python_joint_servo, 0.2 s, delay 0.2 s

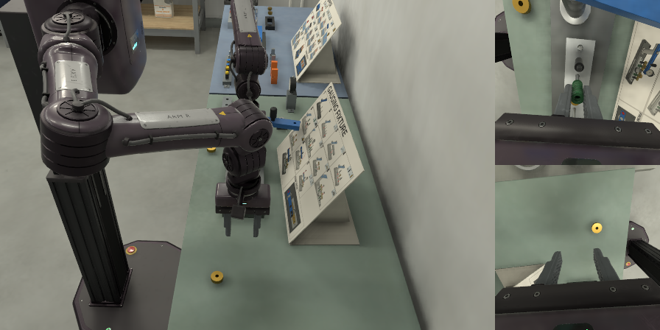R joints 88 75 -101 108 -77 -5 33, 411 -369 1043, 0 0 -100, -100 0 0, 50. L joints 88 13 -115 96 -65 -5 82, 412 20 975, 0 0 -100, 100 0 0, 17. Torso joints 900. Base. Camera 416 -1001 1754, 0 77 -64, 100 2 3
right.servo_j([1.530, 1.306, -1.765, 1.883, -1.352, -0.086, 0.569])
right.gripper.move(0.050)
left.servo_j([1.535, 0.235, -2.003, 1.672, -1.132, -0.081, 1.427])
left.gripper.move(0.017)
torso.move(0.900)
base.move(0.000, 0.000, 0.000)

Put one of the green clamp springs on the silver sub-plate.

left.servo_j([1.457, 0.208, -2.044, 1.590, -1.073, -0.124, 1.378])
left.gripper.move(0.000)
